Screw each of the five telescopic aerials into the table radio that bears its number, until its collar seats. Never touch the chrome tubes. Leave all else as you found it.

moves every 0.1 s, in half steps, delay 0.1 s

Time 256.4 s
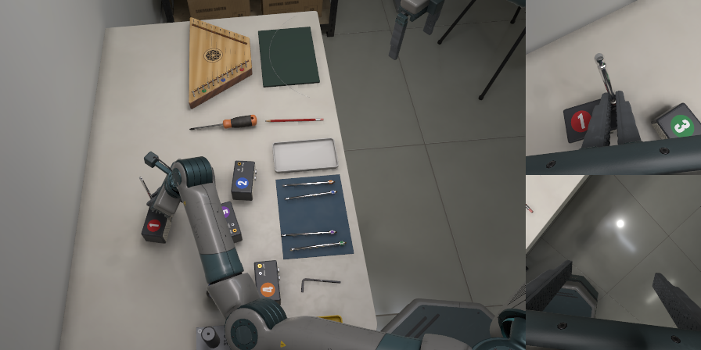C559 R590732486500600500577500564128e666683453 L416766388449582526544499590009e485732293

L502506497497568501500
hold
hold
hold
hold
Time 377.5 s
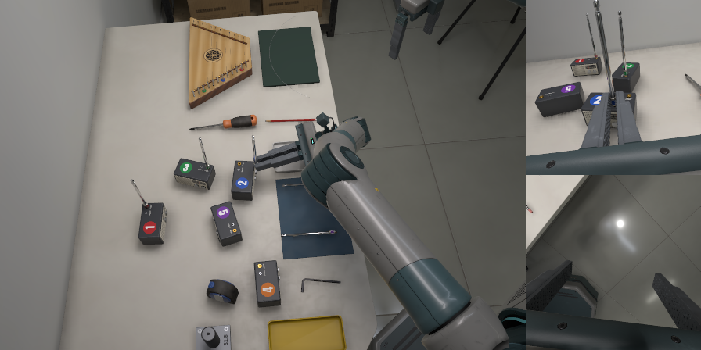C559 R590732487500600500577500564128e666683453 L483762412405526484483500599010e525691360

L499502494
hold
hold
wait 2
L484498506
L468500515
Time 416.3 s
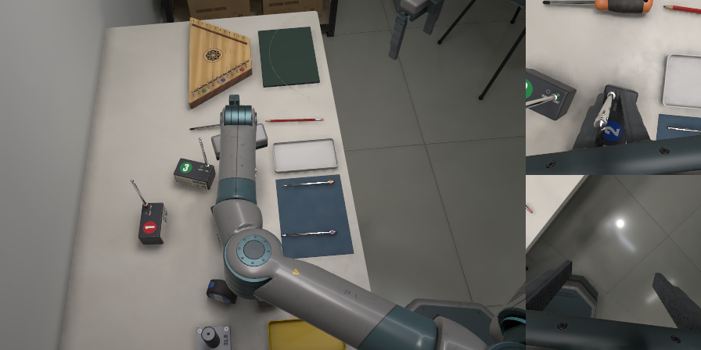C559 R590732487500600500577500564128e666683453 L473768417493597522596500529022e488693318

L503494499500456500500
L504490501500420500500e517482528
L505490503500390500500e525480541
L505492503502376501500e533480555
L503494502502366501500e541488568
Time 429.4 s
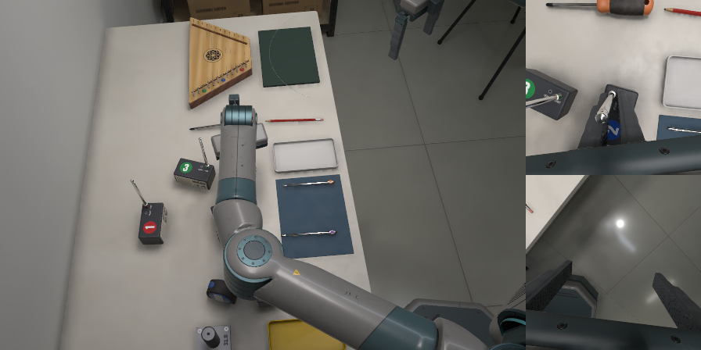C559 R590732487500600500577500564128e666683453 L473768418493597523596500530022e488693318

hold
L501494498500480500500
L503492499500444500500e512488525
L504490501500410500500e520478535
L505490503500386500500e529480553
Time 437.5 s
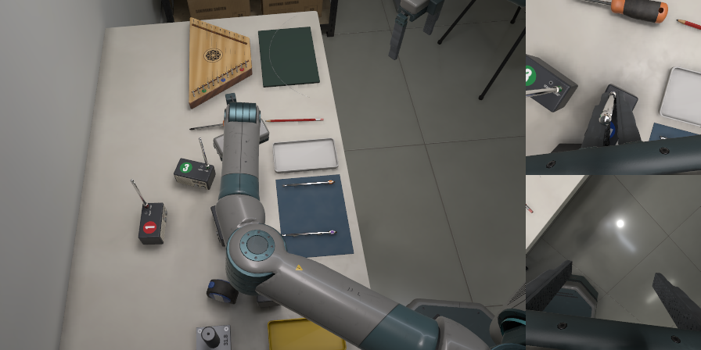C559 R590732487500600500577500564128e666683453 L472767418491597522592499540010e489691319

hold
hold
hold
L504506498498502499513
hold
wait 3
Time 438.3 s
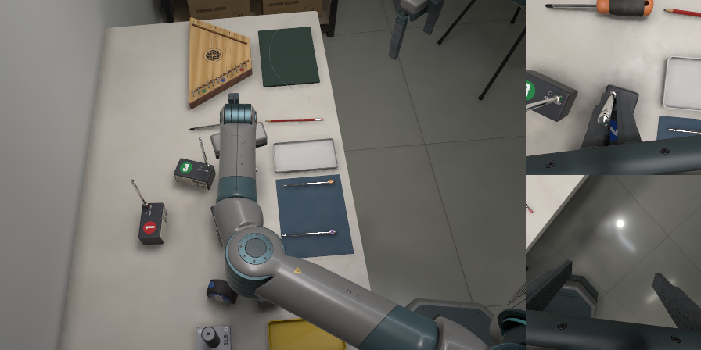C559 R590732487500600500577500564128e666683453 L472767418493597523595500530010e488692318

hold
hold
hold
L501496498500496500500
L503494499500468500500e509492516
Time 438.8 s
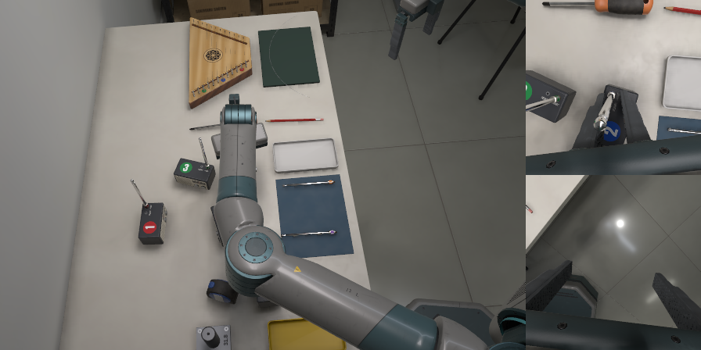C559 R590732487500600500577500564128e666683453 L473768418493597522596500530023e488693319

L503492499500430500500
L505490503502398501500e522480539
L504492501502380501500e530478552
L504494501500370500500
L503496502500362500500
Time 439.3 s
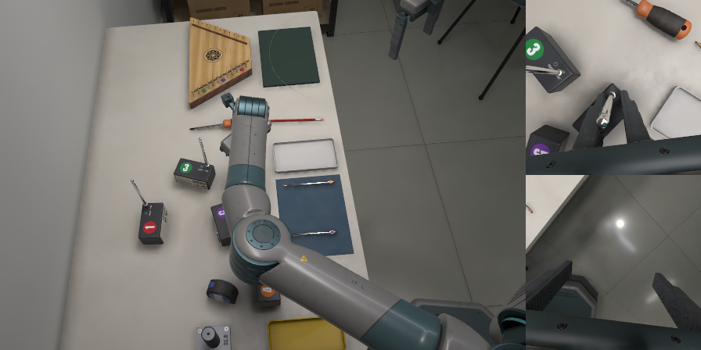C559 R590732487500600500577500564128e666683453 L473767419481597513557500582023e492688325

L502496504500356500500
L502498504499352502500e575514600
L502498504499356502500
L502498501499374502500
L500498500501394503500
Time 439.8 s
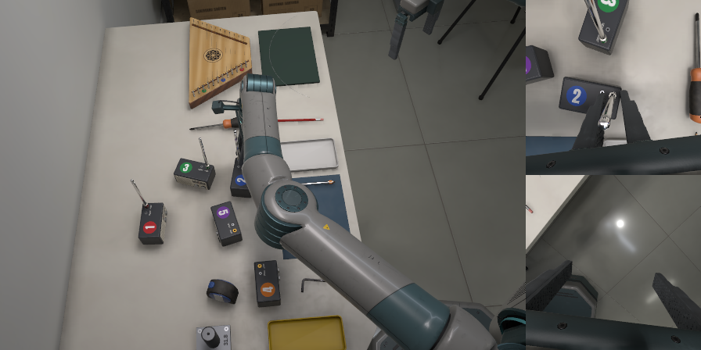C559 R590732487500600500577500564128e666683453 L473767420479597493470500595023e502689339

L499498497501410503500
L501498496499436502500
L502498497499462502500
hold
L502498494499496502477
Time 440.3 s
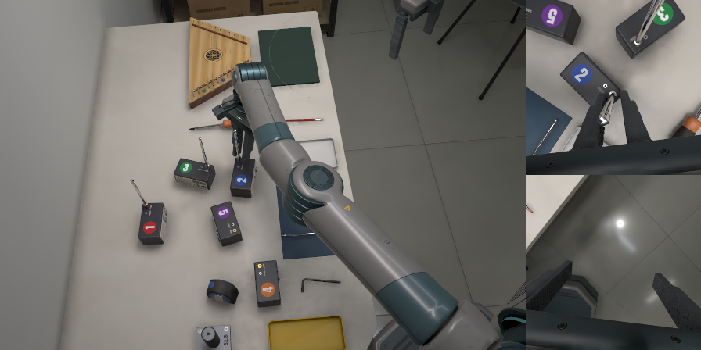C559 R590732487500600500577500564128e666683453 L473767421485597483426500568023e516695353

hold
hold
hold
L502498494502502501500
L503502492502522501500
Re491504499 L503506492500548500500e458488462
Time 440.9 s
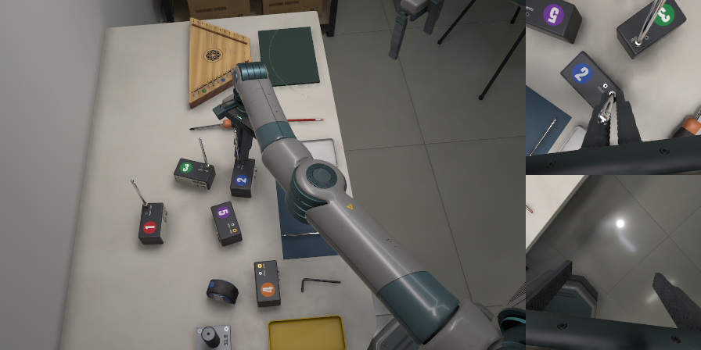C559 R590732487500600500577500564128e666683453 L473767421484597483427500568010e516695353

L504508491500578500500e441480444
L502508489501600498500e433478434
L502508489499616497500
L502508489499626497500
L499508490498632499500
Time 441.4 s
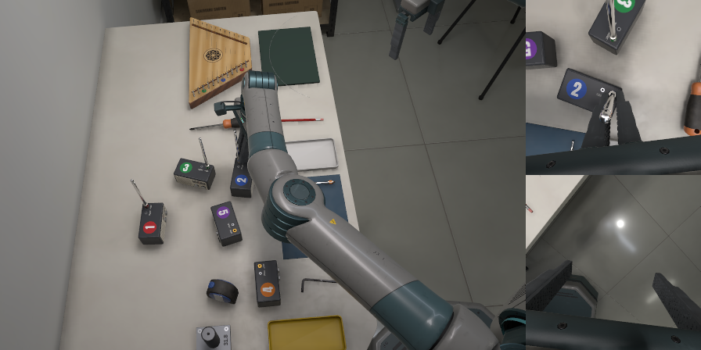C559 R590732487500600500577500564128e666683453 L473767420477597494471499596010e503689341

L499508490498634499500e447502428
L498508492498634499500e455506431
L498508492498634499500e461516440
L497508493499630497500e468526450
L497508493499626497500e477528463
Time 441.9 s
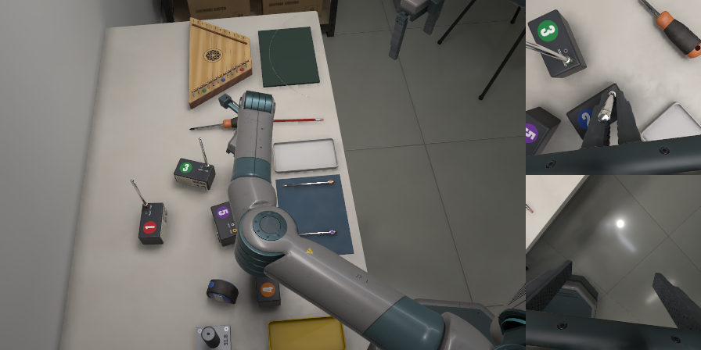C559 R590732487500600500577500564128e665683453 L473767419482597516566500575010e490689323

L498508496500600500500
L499508497500562500500
hold
hold
hold
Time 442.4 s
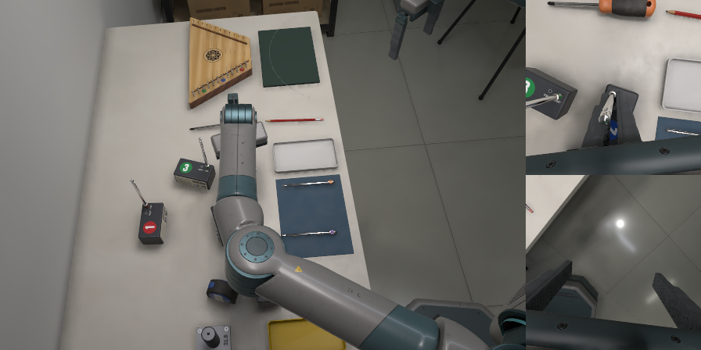C559 R590732486500600500577500564128e666683453 L472767418493597522595500531010e488691319

hold
L503508499500502500513
hold
hold
L501496498500500500500
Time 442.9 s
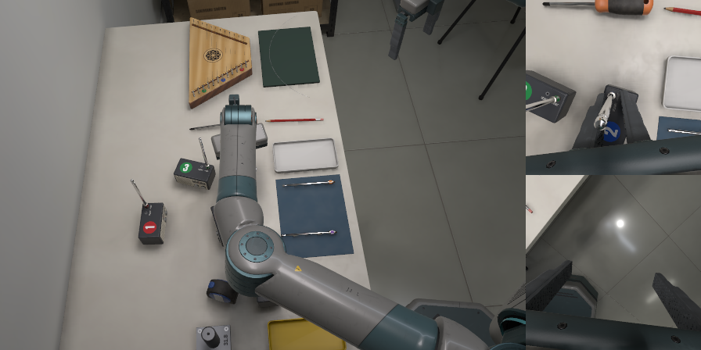C559 R590732487500600500577500564128e666683453 L473769418493597522596500530023e488692319

L502494497500490500500
L504492498500456500500
L504490501500420500500
L506490502500390500500e525482541
L505492503500376500500e536480558
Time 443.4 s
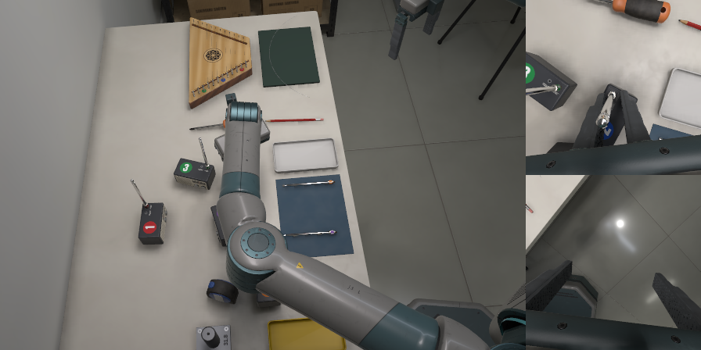C559 R589732487500600500577500564128e666683453 L473768419488597519584500554023e489691320

L503496502500366500500
L502496504499360502500
L502498504499354502500
L502498504499352502500e579516598
L502498501501362503500
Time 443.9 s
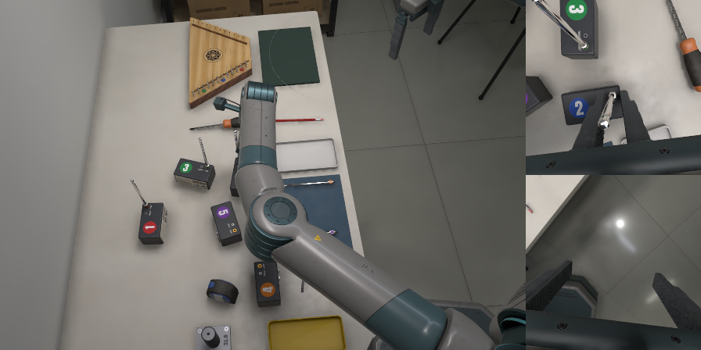C559 R590732487500600500577500564128e666683453 L473767420478597498493500600023e500689337

L500496500501384503500
L500496500501402503500
L501498498499416502500
L502500497499442502500
hold
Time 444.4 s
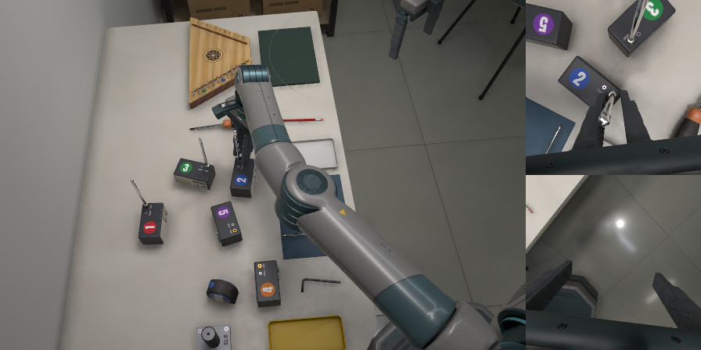C559 R590732487500600500577500564128e666683453 L473767421483597484432500574023e511693349

L502498494
L500498493500498500477
hold
hold
hold
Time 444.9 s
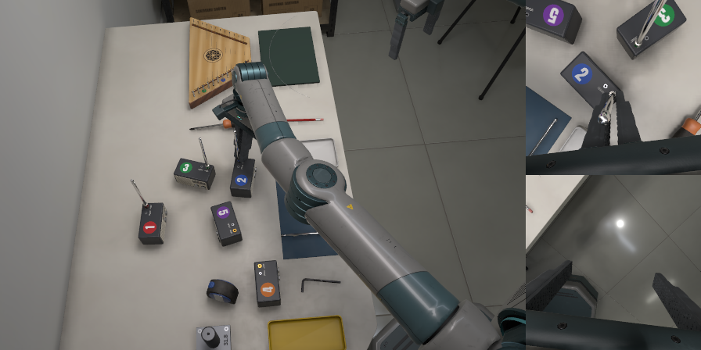C559 R590732487500600500577500564128e666683453 L473767421484597483426500568009e516695353

L503500495502504501500
L504502493502524501500
L504506493501550498500
L504508491501578498500e440482446
L504508491501598498500e436476438
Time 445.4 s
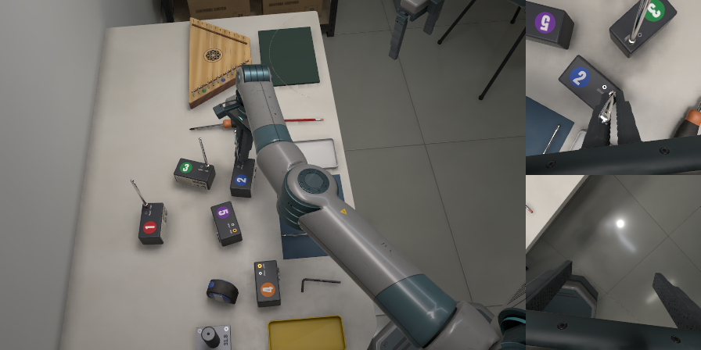C559 R590732487500600500577500564128e666683453 L473767421480597487443500582009e510692347

L504508491501612498500
L502508489499620497500
L502508489499626497500
L502508489499626497500e447504431
L501508491498612499500e460508442
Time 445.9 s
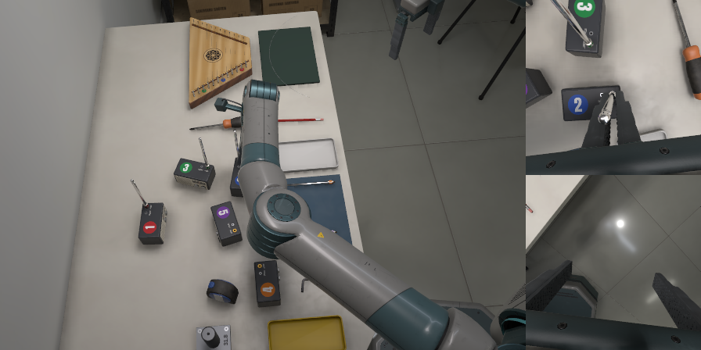C559 R590732487500600500577500564128e666683453 L473767420476597504514500599009e498688335

L500508493498596499500e471510457
L500508493498576499500
L501506496498560499500
L501506496500540500500
hold
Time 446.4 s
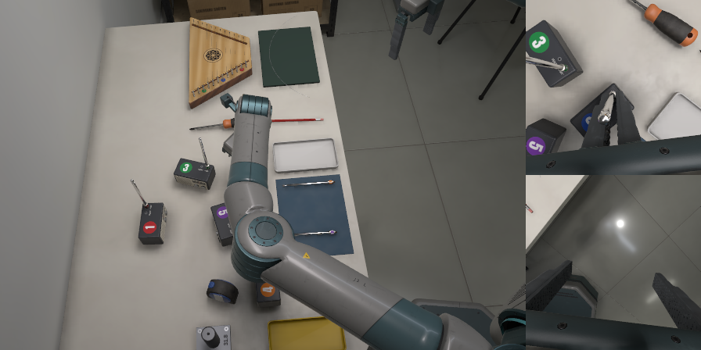C559 R590732487500600500577500564128e666683453 L473767419482597516567500575009e491688324

hold
L502506497499504497500
hold
hold
hold
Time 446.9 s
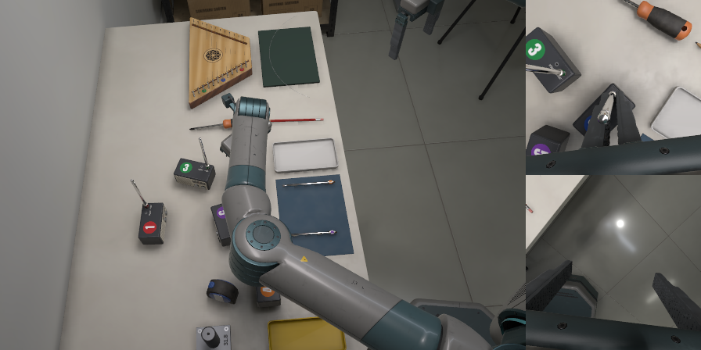C559 R590732487500600500577500564128e666683453 L473767419483597517571500570010e490689323

L501500498498502499500
L500496500498504499500
L500496500498508499500
L500496500500514500500
L501496498502518501500
L499496497502518501500
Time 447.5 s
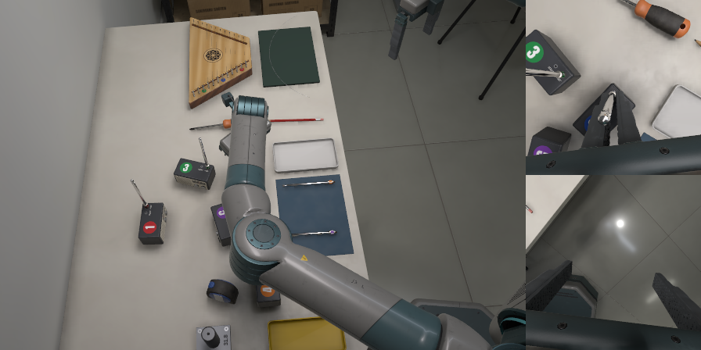C559 R590732487500600500577500564128e666683453 L473767419484597517574500567010e491689323

L499498497
L499498497500506500500
hold
hold
hold
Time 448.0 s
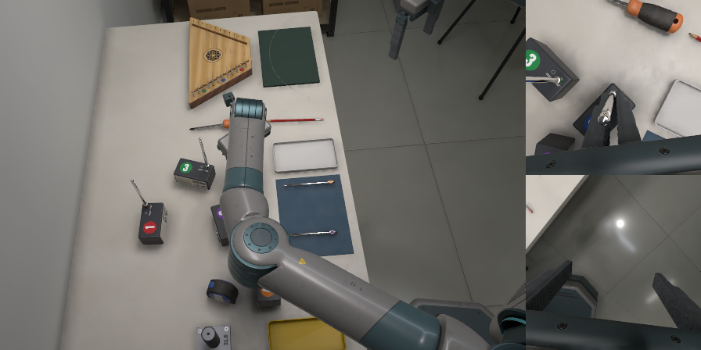C559 R590732487500600500577500564128e666683453 L473767419486597518579500561010e490690322

L501500498500500500514
hold
hold
L502498497
hold
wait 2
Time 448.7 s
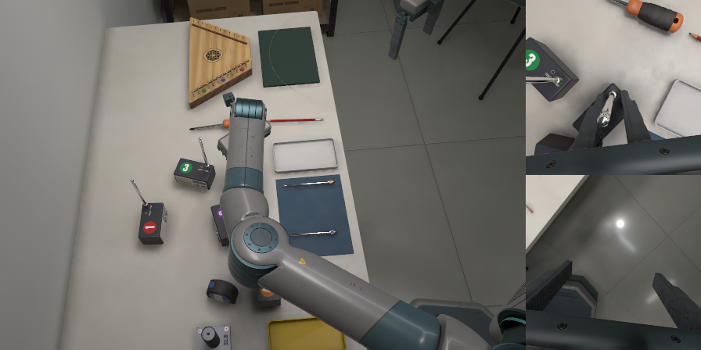C559 R590732487500600500577500564128e666683453 L473767419486597518579500561024e490690322

L519472479498498499500
L544450462498490496500e491464477
L586448454491470492500e500458493
L624466455485446483500e514466519
L652490467479428477500e528484545
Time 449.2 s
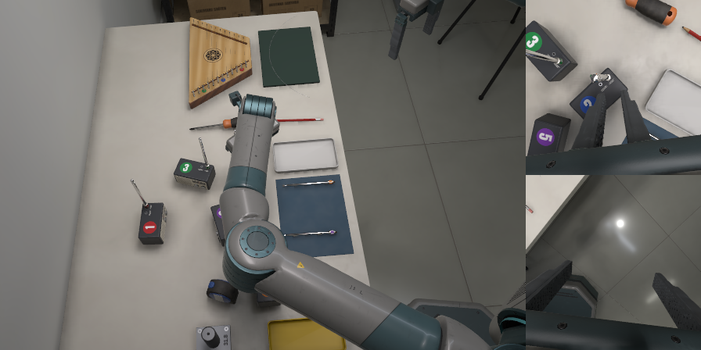C559 R590732486500600500577500564128e666683453 L484761413487598513570499572024e489683319

L664506475480416472500e531498554
L669516478482412469500e527510547
L669520478486410464500e518518534
L659524478489416462500e508526517
L642532482492426461500e500538507
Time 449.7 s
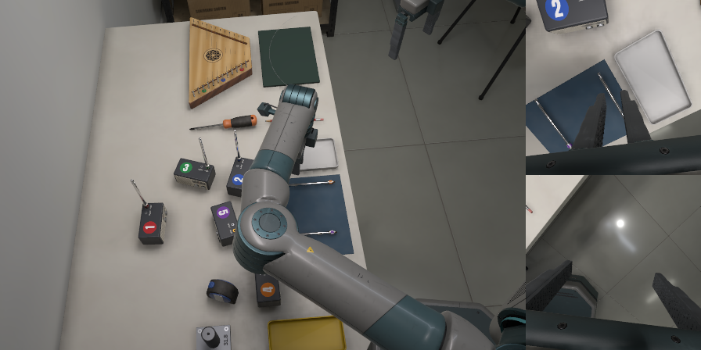C559 R590732487500600500577500564128e666683453 L514763409503600501523499597024e493683325

L608548486495448461500e492558497
L576562491497468464500e492570497
L541550496499486473500
L520530499501494484500
hold
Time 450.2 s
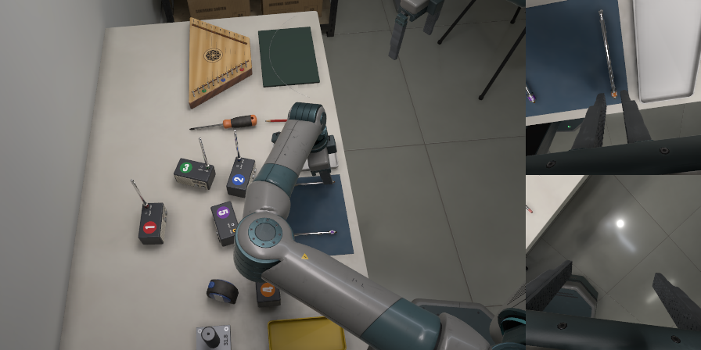C559 R590732487500600500577500564128e666683453 L532773407526596501493500600024e492693325

hold
hold
hold
L502510497
L504522498500502500500
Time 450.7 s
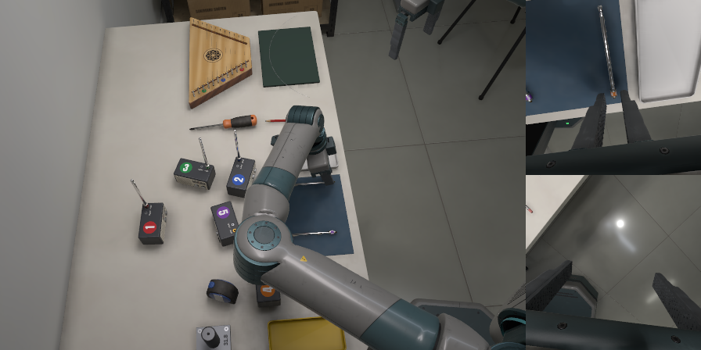C559 R590732487500600500577500564128e666683453 L532774407528596502493500600024e491694325

L507532497
L507532497
L507528497500502500500
L504520498
L504512498
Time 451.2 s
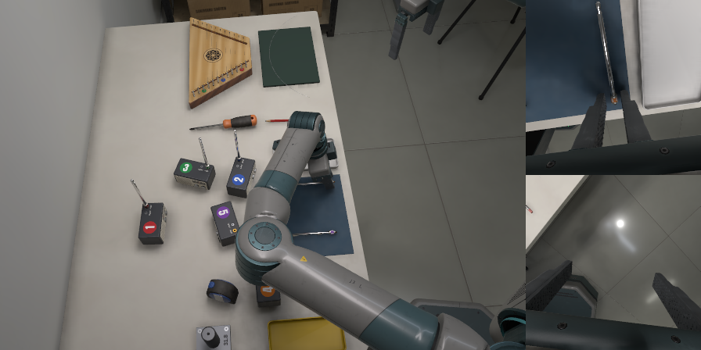C559 R590732487500600500577500564128e666683453 L533780407528596501494500600024e492698325

L501504498
hold
L501500498500500500476
hold
hold
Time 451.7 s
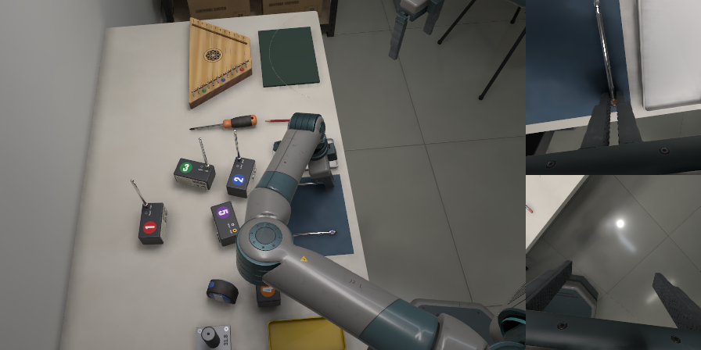C559 R590732487500600500577500564128e666683453 L533781407528596501495500600010e492699326

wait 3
L501464496501500506500
L498428492500498514500e504440505
L488398478497490529500e504406501
L476394457494480544500e508384496
L465418438491470554500e512390496
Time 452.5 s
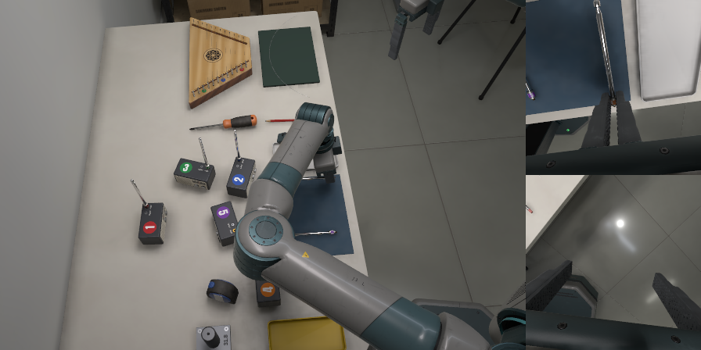C559 R590732487500600500577500564128e666683453 L532770406518598502492500600010e492691325

L456448422489464560500e519402503
L453472416485460562500e528420516
L450482413481458562500e536434529
L448486412476456561500e545448544
L448486412473456559500
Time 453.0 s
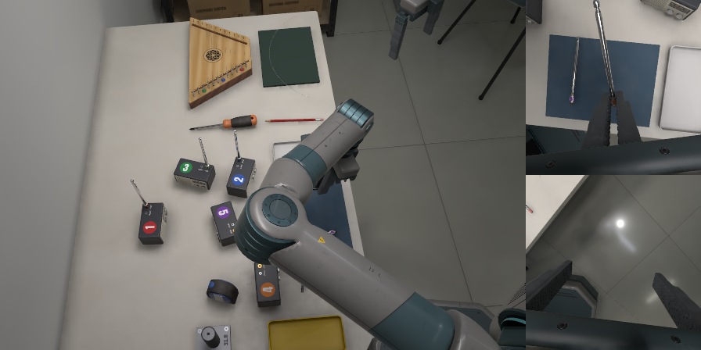C559 R590732487500600500577500564128e666683453 L524761390478597492466500594010e496671326

L449486411470456559500
L449484411467456557500
L449486411463456555500
L451486412460456553500
L451486412455456549500e542528557
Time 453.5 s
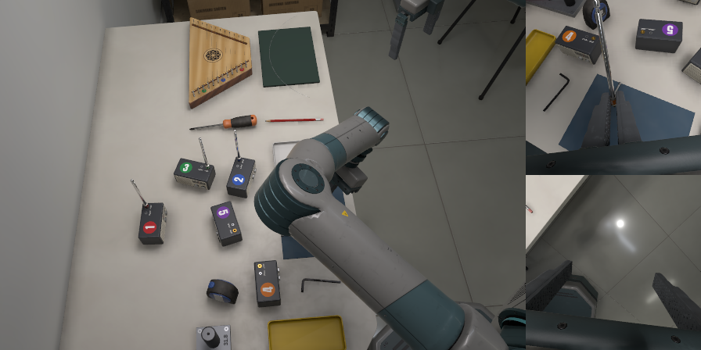C559 R590732487500600500577500564128e666683453 L513758373450577461439500579010e505666336

L451488412454458547500
L449498411452464543500
L450510413453470538500
L451524419458482534500e516570534
L456530430465490527500e516560530
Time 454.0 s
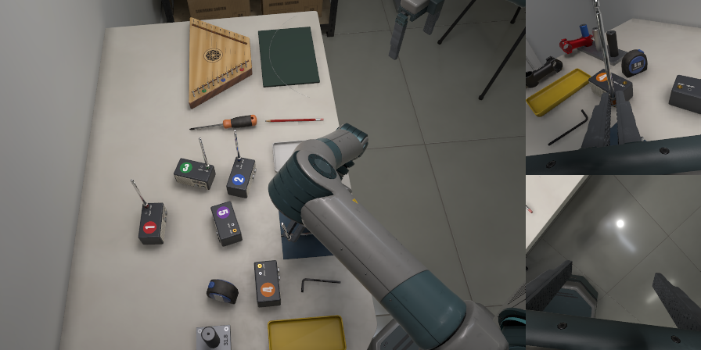C559 R590732487500600500577500564128e666683453 L503758355446542427420500560010e510674345

L470524451476498518500e515544524
hold
hold
hold
hold
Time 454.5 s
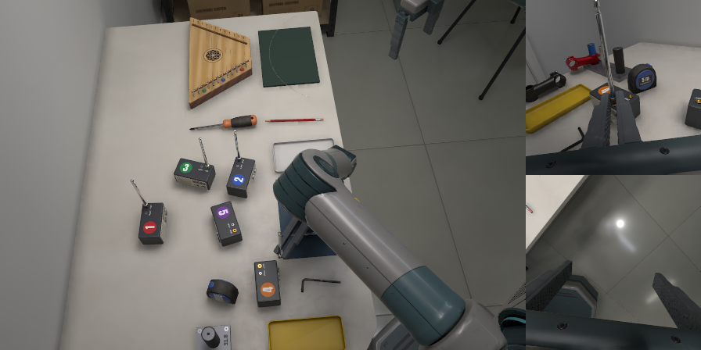C559 R590732487500600500577500564128e666683453 L498762348444526421418500558010e512681349

hold
hold
L499500497
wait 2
L483502493
L465502488
L451504484
L448504484
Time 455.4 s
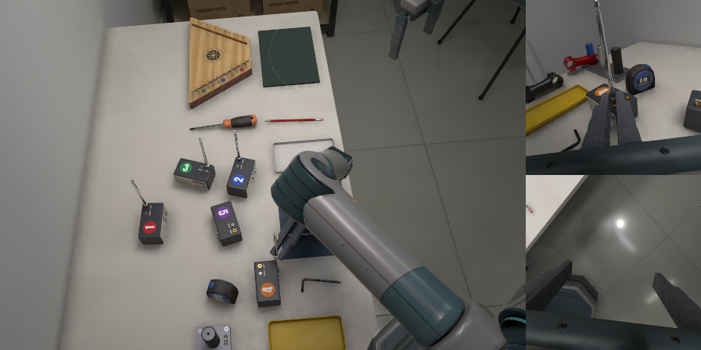C559 R590732487500600500577500564128e666683453 L493763347444526421418500558010e510682347

L454502486
L465502488
L476504489
L486506488
L492508490
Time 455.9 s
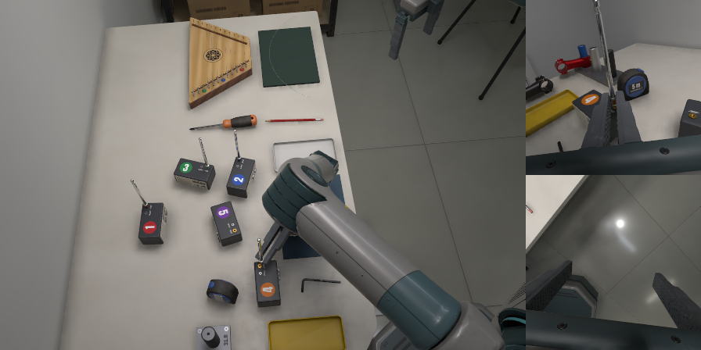C559 R590732487500600500577500564128e666683453 L486764345444526421418500558010e507682344

L496508492
L497508493
L497506493
L499504494
L498504496500502500500
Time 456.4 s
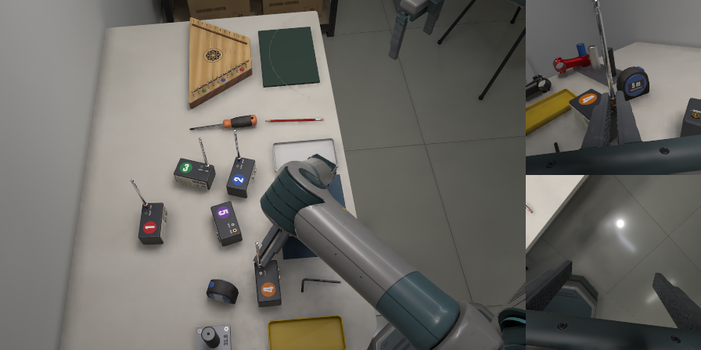C559 R590732487500600500577500564128e666683453 L486766344444526421418500558010e506683343

L498502496500514500500e507498507
L499502497500528500500
L499502497500540500500
L498502499500542500500
L499502497500530500500
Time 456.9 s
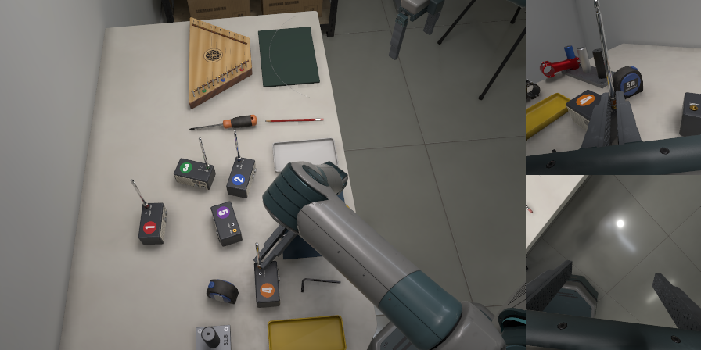C559 R590732487500600500577500564128e666683453 L485766344430526433431500572010e508680344

hold
hold
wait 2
L499498497
L499496497
L499494497
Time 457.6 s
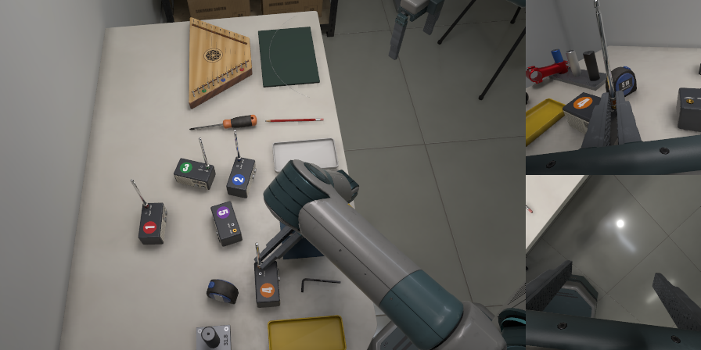C559 R590732487500600500577500564128e665683453 L485766344426526438436500577010e508679344

hold
hold
L501494498
hold
hold
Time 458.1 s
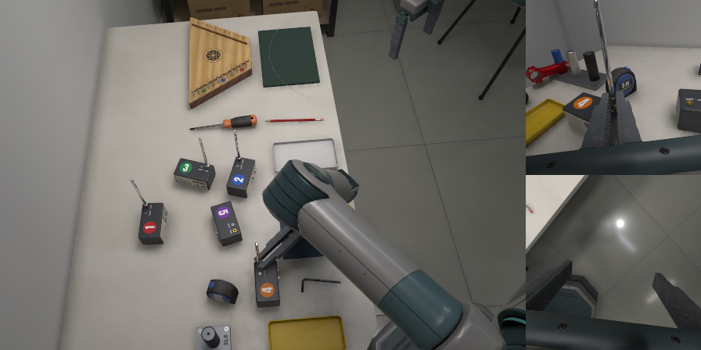C559 R590732487500600500577500564128e666683453 L485765344426526438436500577010e508679344

hold
L499500497
L499502497
hold
L501500496501500498514
L504498498511498488500
L507496497522492474500e471458457
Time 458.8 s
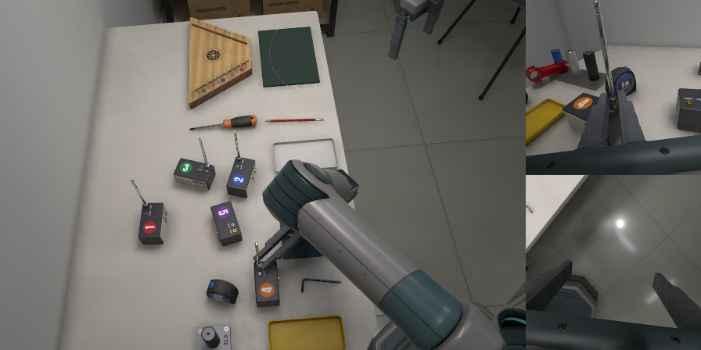C559 R590732487500600500577500564128e666683453 L485766344426527438436500577024e507678343

L506494499534484463500
L506492499543474457500
L504496501546460456500
L503498502548448460500
L502502504549436466500
